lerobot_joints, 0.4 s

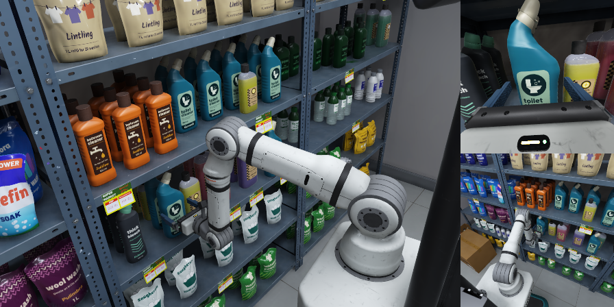R joints -7 70 107 15 -87 -1, 725 22 121, 99 -14 0, -14 -99 0, 110. Torso joints 592. Base. Camera -80 721 921, 54 -69 -49, -81 -58 -6
{"j1.pos": -6.9, "j2.pos": 70.2, "j3.pos": 106.6, "j4.pos": 15.2, "j5.pos": -86.7, "j6.pos": -0.7, "grip.pos": 100, "t1.pos": 591.8, "forward.pos": 0.0, "left.pos": 0.0, "turn_left.pos": 0.0}

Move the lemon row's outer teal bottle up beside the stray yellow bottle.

{"j1.pos": -6.0, "j2.pos": 70.9, "j3.pos": 101.4, "j4.pos": 14.3, "j5.pos": -82.2, "j6.pos": -1.7, "grip.pos": 100, "t1.pos": 591.8, "forward.pos": 0.1, "left.pos": 0.0, "turn_left.pos": 0.0}
